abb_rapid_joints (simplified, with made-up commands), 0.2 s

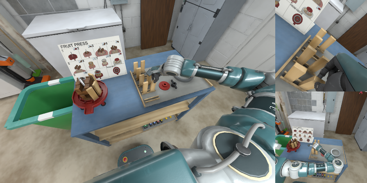R joints 72 79 -81 127 52 -63 58, 475 -259 134, -1 0 -100, 100 -1 -1, 0, tips 15 35 124, 16 56 125, 6 43 69, -10 41 61, -21 40 55. Torso joints 712. Base. Head -18 55. Camera 121 -28 592, 54 -18 -82, -32 -95 0
MoveAbsJ [72.4,78.7,-81.0,127.1,51.7,-63.0,57.5], v10, fine, tool0;
g_MoveTo 0.0;
Set_thumb [15.0,34.8,123.9];
Set_index [16.1,55.5,125.2];
Set_middle [6.3,43.5,69.0];
Set_ring [-9.7,40.6,61.4];
Set_little [-20.7,39.6,55.4];
Set_torso [711.8];
Set_base [0.0,0.0,0.0];
Set_head [-18.5,55.1];

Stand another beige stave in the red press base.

MoveAbsJ [72.6,78.8,-80.9,127.1,52.0,-63.1,57.3], v10, fine, tool0;
g_MoveTo 0.2;
Set_thumb [18.0,59.9,113.4];
Set_index [21.0,31.8,113.5];
Set_middle [6.2,43.4,67.0];
Set_ring [-9.7,40.7,59.3];
Set_little [-20.8,39.6,53.8];
Set_base [0.0,-0.1,0.0];
Set_head [-18.4,55.1];
